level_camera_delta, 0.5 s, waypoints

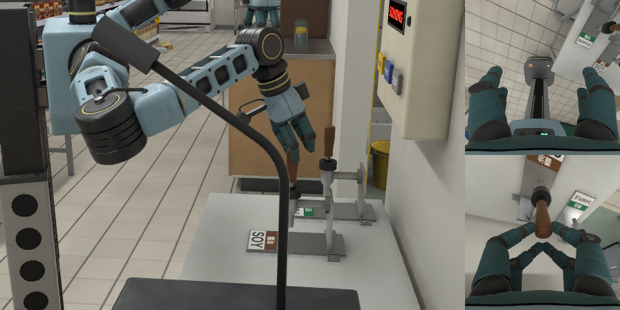R 132 346 1078, 38 91 15, -26 -5 96, 18, tips 18 -16 129, 19 18 131, -19 5 131, -19 -5 131. L 71 190 1446, 0 100 0, 26 0 -96, 112, tips 19 66 131, 19 -66 131, -19 -66 131, -19 66 131. Base. Camera 548, 0 32 95, 100 0 0

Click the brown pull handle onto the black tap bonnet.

R491474501500500500565t500462501i500536500m500544500r500455500 L500501500 B500500500
